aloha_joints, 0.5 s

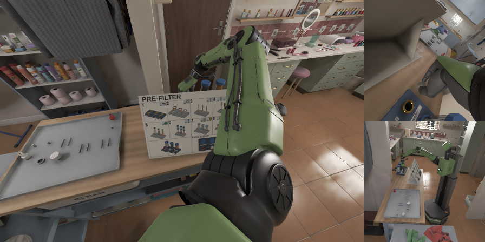R joints -50 119 63 67 65, 460 -500 111, 2 1 -100, 40 92 2, 6, tips 15 31 124, 16 60 125, 7 45 63, -10 43 56. Torso joints 629. Base. Head -49 48. Camera 101 -60 562, 44 -50 -75, -75 -66 0
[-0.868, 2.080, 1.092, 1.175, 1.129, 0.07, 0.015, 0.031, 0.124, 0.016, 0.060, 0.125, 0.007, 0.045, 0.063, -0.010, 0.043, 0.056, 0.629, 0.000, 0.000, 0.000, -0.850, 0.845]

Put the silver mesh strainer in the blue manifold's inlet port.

[-0.868, 2.084, 1.098, 1.168, 1.131, 0.00, 0.015, 0.039, 0.122, 0.017, 0.054, 0.123, 0.007, 0.045, 0.063, -0.010, 0.042, 0.057, 0.629, 0.000, 0.000, -0.079, -0.849, 0.845]
